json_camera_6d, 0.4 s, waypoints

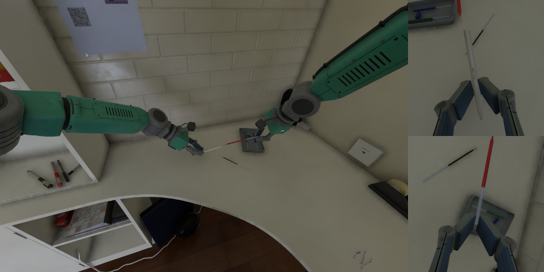R 213 1 587, -25 45 86, -16 -89 42, 5. L -14 61 618, 72 50 49, 9 63 -77, 9. Base. Camera 499, 0 -78 -63
{"right": {"position": [0.213, 0.001, 0.587], "rotation": [-0.954, 0.029, -0.299, -0.160, -0.893, 0.422], "gripper": 0.005}, "left": {"position": [-0.014, 0.061, 0.618], "rotation": [0.691, -0.599, -0.405, 0.091, 0.628, -0.773], "gripper": 0.009}, "base": [0.000, 0.000, 0.000]}

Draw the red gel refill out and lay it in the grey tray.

{"right": {"position": [0.213, 0.003, 0.599], "rotation": [-0.970, -0.189, -0.155, 0.103, -0.890, 0.445], "gripper": 0.000}, "left": {"position": [-0.017, 0.062, 0.620], "rotation": [0.710, -0.602, -0.365, 0.130, 0.622, -0.772], "gripper": 0.000}, "base": [0.000, 0.000, 0.000]}
